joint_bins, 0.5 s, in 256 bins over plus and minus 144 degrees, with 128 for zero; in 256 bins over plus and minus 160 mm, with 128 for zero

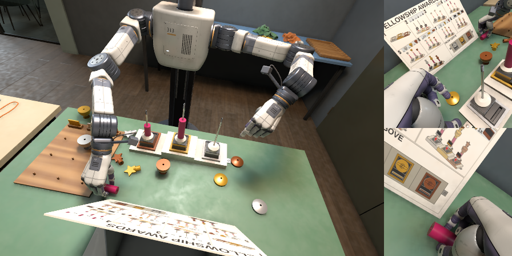R joints 72 10 -70 41 47 -54 39, 788 -100 796, 0 9 -100, 100 -5 0, 12, tips 15 27 124, 15 64 125, 6 43 74, -10 40 66, -22 40 59. L joints 97 71 -92 91 113 -60 -1, 566 330 977, -16 -30 -94, -91 40 2, 23, tips 15 -21 124, 15 -74 125, 6 -44 74, -10 -40 66, -21 -39 59. Torso joints 614. Base. Camera 1067 156 1417, -72 -2 -69, -14 98 12

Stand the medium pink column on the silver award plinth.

130 130 126 131 130 127 129 0 129 134 126 128 124 127 128 128 124 128 128 125 129 128 126 128 128 128 128 128 128 128 62 128 128 128 128 128 128 128 128 128 128 128 128 128 128 128 127 128 128 128
